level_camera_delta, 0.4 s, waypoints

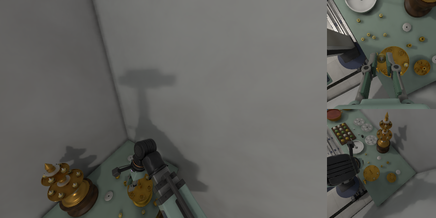R -156 589 231, -36 90 -23, -53 0 85, 19. Base. Camera 909, 0 56 83, 100 0 0

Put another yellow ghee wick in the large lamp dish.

R573551559500498500496 B500500500
